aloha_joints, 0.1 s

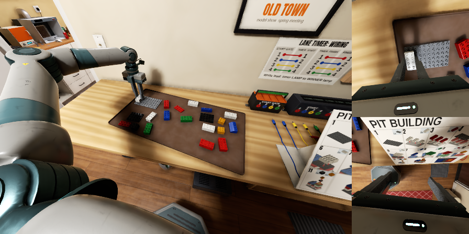R joints -6 119 23 118 -58 89 -145, 414 -438 253, 0 0 -100, 0 -100 0, 128. L joints 106 61 -113 84 98 -81 24, 626 508 37, 1 1 -100, 5 -100 -1, 30. Torso joints 652. Base. Head 23 46. Camera 125 29 499, 64 28 -71, 39 -92 0
[1.849, 1.057, -1.980, 1.463, 1.718, -1.417, 0.421, 0.24, -0.108, 2.070, 0.400, 2.064, -1.007, 1.558, -2.523, 1.00, 0.652, 0.000, 0.000, 0.000, 0.403, 0.794]

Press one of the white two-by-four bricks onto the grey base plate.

[1.855, 1.061, -1.975, 1.469, 1.722, -1.433, 0.424, 0.00, -0.105, 2.070, 0.401, 2.063, -1.005, 1.561, -2.523, 1.00, 0.651, 0.000, 0.000, 0.000, 0.402, 0.795]
